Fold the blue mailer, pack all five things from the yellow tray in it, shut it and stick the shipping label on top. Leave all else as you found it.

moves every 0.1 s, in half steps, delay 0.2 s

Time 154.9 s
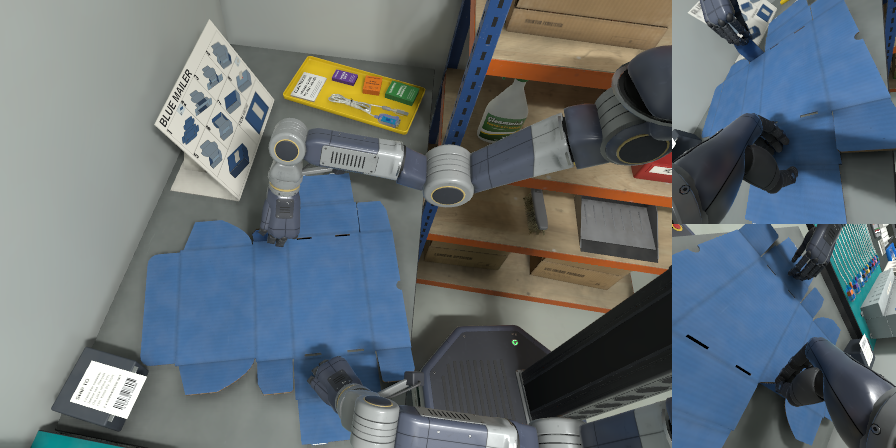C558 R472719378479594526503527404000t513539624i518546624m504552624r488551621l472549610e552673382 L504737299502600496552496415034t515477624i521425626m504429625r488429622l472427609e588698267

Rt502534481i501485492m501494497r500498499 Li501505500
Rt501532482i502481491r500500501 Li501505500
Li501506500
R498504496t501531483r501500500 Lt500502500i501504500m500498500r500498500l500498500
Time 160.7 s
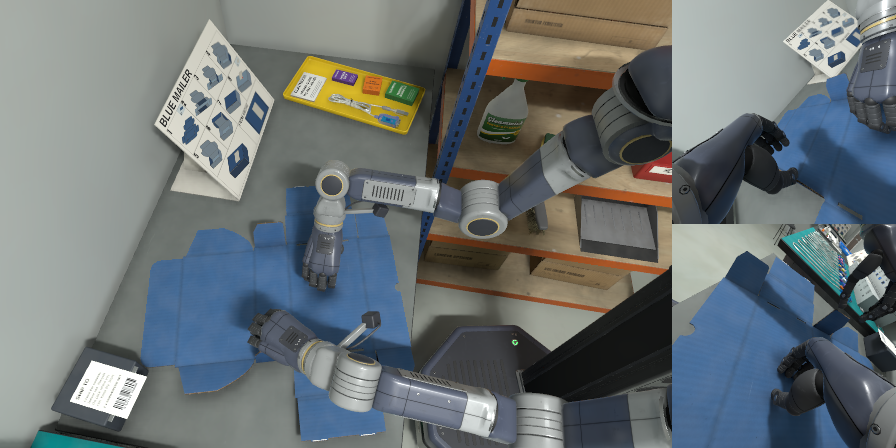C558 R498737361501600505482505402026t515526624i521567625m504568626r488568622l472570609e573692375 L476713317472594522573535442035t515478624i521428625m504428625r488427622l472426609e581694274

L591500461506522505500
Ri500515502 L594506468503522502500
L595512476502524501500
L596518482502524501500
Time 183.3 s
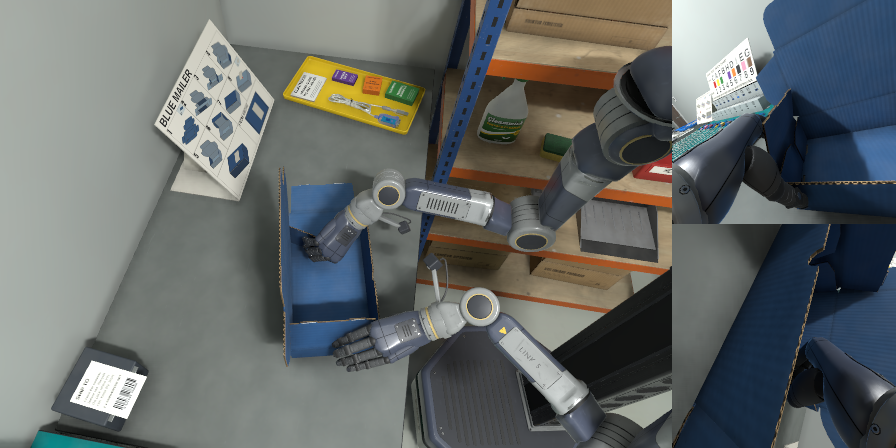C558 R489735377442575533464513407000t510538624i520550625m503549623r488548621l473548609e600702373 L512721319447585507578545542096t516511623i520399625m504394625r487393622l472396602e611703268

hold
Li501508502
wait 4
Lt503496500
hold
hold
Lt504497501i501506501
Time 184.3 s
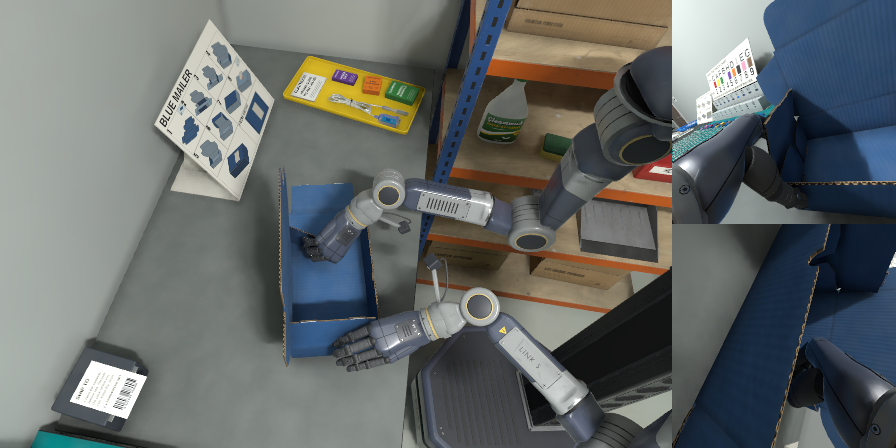C558 R489735377442575533464513407000t510538624i520550625m503549623r488548621l473548609e600702373 L512721319447585506578545542096t516511622i521401626m504394625r487393622l472396602e611703268

hold
Lt505497501
Lt503496501i502505501
hold
hold
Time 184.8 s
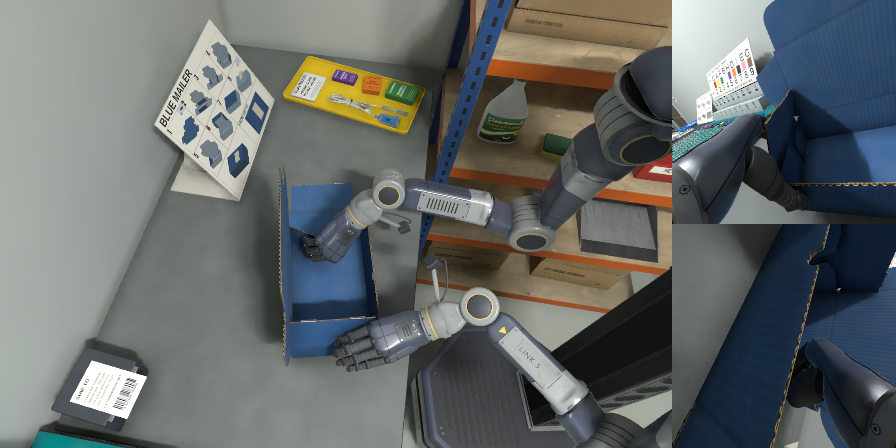C558 R489735377442575533464513407000t510538624i520550625m503549623r488548621l473548609e600702373 L512721319447585506578545542096t516513622i521402626m504394625r487393622l472396602e611703268

Li501506501
hold
Li501507502
Li500507502
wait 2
Li501505501
hold
Li501504500
Li501503500
hold
Li501505502
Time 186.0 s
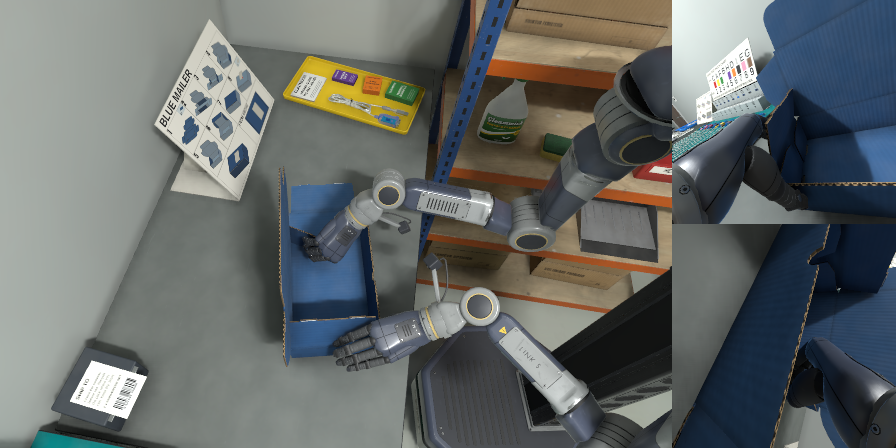C558 R489735377442575533464513407000t510538624i520550625m503549623r488548621l473548609e600702373 L512721319447585507578545542096t516512622i521402626m504394625r487393622l472396602e611703268

Li501506502
Li501505501
Li501504500
Li501503500
hold
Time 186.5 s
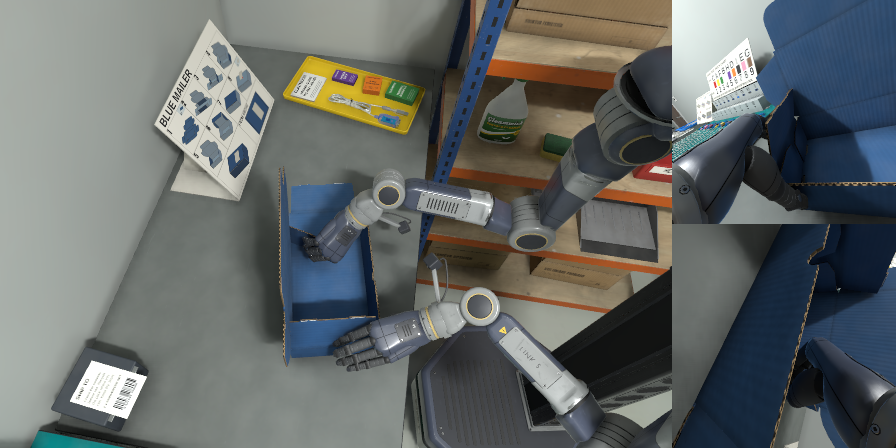C558 R489735377442575533464513407000t510538624i520550625m503549623r488548621l473548609e600702373 L512721319447585507578545542096t516512622i521402626m504394625r487393622l472396602e611703268

hold
Li501504501
Li501505501
hold
Li501506501
Li501506502
Li501506502
Li501507502
hold
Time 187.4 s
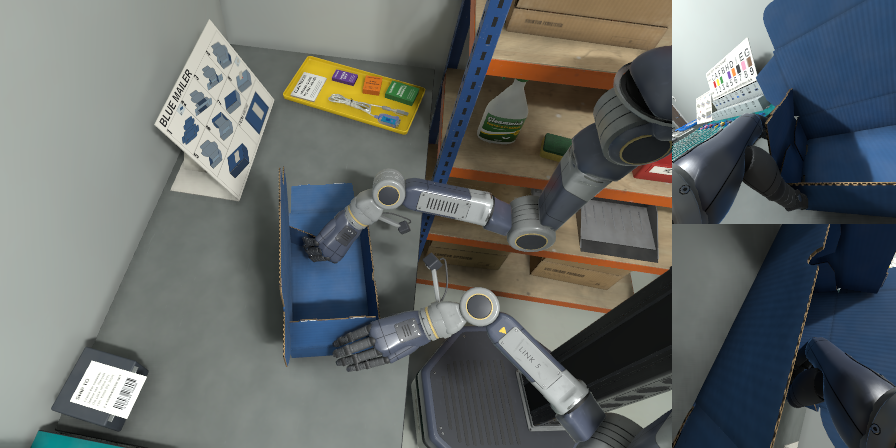C558 R489735377442575533464513407000t510538624i520550625m503549623r488548621l473548609e600702373 L512721319448585507579545542096t516512622i521402626m504394625r487393622l472396602e611703268

Li501505501
hold
Li501504500
Li501503500
hold
Li501504501
Li501505502
Li501506502
Li501505501
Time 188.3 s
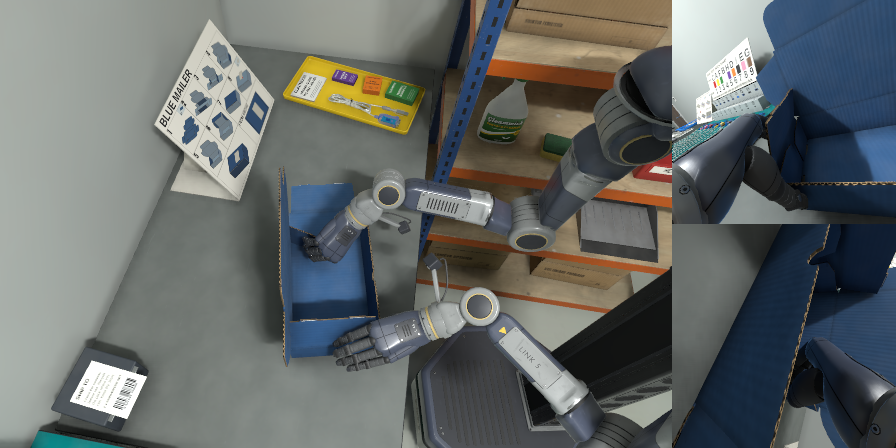C558 R489735377442575533464513407000t510538624i520550625m503549623r488548621l473548609e600702373 L512721319448585507579545542096t516512622i521402626m504394625r487393622l472396602e611703268

Li501503500
Li501502500
hold
hold
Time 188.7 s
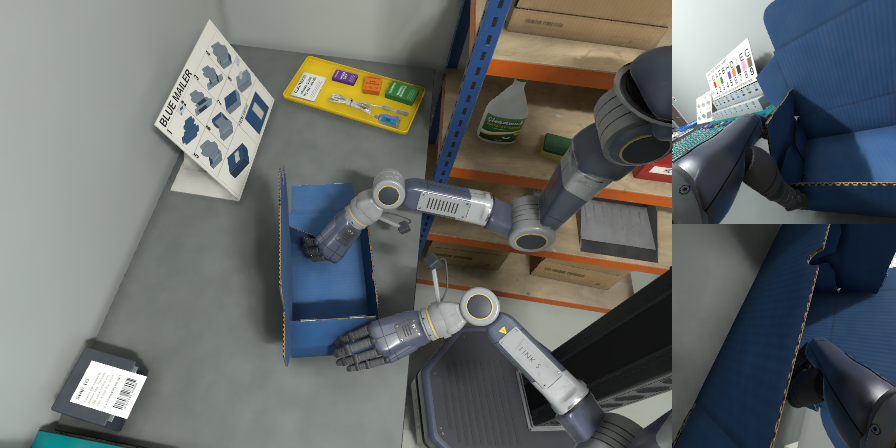C558 R489735377442575533464513407000t510538624i520550625m503549623r488548621l473548609e600702373 L512721319447585507578545542096t516512622i521402626m504394625r487393622l472396602e611703268

hold
hold
Li501504501
hold
hold
hold
hold
hold
Li501504501
Li501505501
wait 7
Li500505501
hold
hold
hold
Li501506501
hold
hold
Li501506502
hold
Li501505501
hold
Li502503500
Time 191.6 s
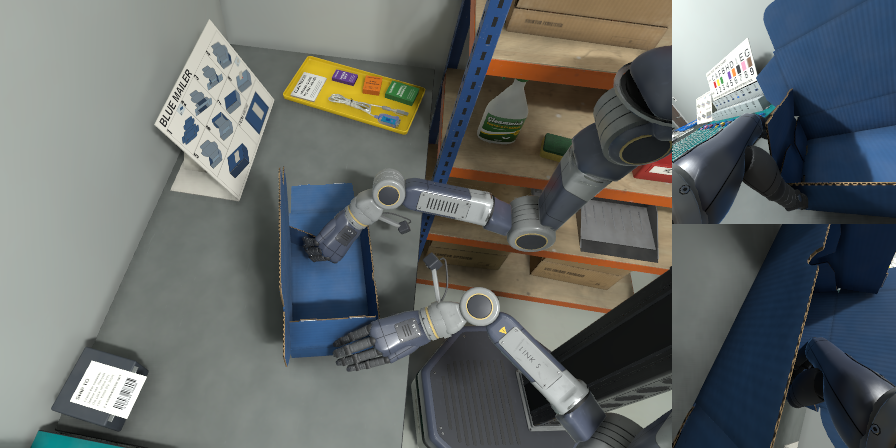C558 R489735377442575533464513407000t510538624i520550625m503549623r488548621l473548609e600702373 L512721319447585507578545542096t516512622i520403627m504394625r487393622l472396602e611703268

Li502502500
hold
hold
hold
hold
Li501504501
hold
hold
Li501505501
hold
Li501506501
hold
hold
Li501505501
hold
hold
hold
Li501506501
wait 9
Li500505501
hold
hold
R504524501 L489500502494502501500
L483500502490506500500
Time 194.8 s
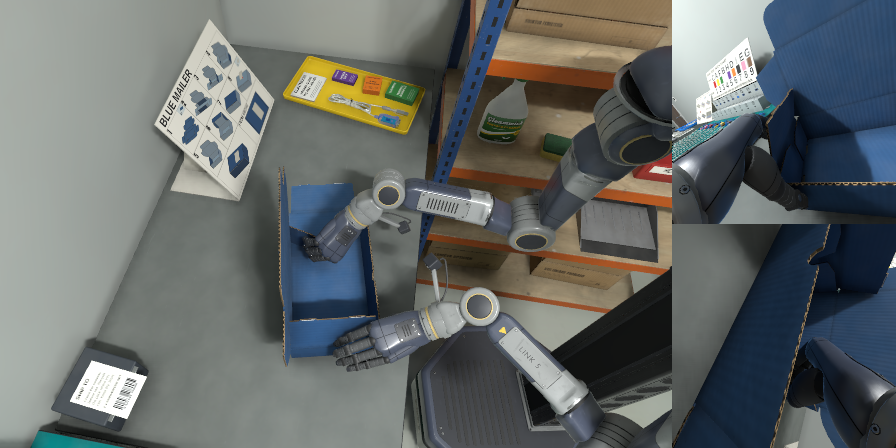C558 R489735377442575533464513407000t510538624i520550625m503549623r488548621l473548609e600702373 L512721319448585507578545542096t516512622i520403626m504394625r487393622l472396602e611703268

R504526501 L482502507484508498500
L484504511478508496500i502504501
L487504510484504495500i503504501
R504526501498498493500 L488504509494502498500i504503501
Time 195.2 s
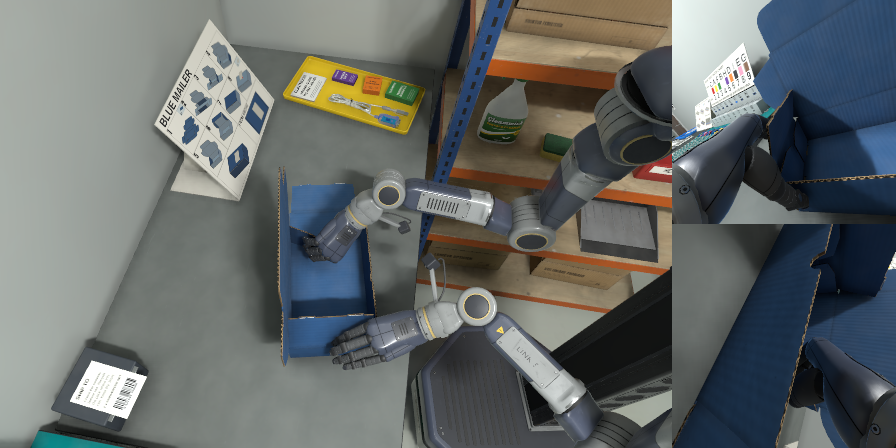C558 R489735377442574533464513407000t510538624i520550625m503549623r488548621l473548609e600702373 L511721319448585503580548536096t517512622i519405626m504394625r487393622l472396602e610703269

Li503504501
hold
Li504502501
hold
